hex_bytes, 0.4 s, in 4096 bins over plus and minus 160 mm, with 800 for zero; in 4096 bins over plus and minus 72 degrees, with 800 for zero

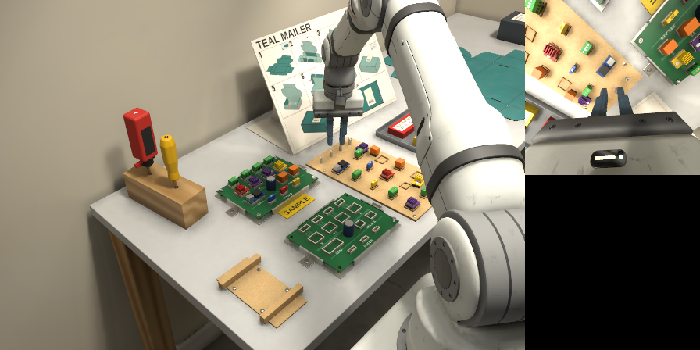R 150 653 1025, 0 100 -1, -100 0 0, 18. Base. Camera 715, -2 59 81, 100 4 0

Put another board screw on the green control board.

75383C8E57FB7FF7EED6B800800800
